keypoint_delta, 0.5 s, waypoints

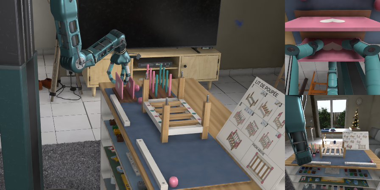R -84 702 1986, 0 100 0, -27 0 -96, 42, tips 0 -29 152, 25 15 153, -25 14 152. Base. Camera 795, 1 36 93, 100 -4 0

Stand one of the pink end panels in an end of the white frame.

R500500500496500488503500512t500507500i493496500m505497500 B500500500
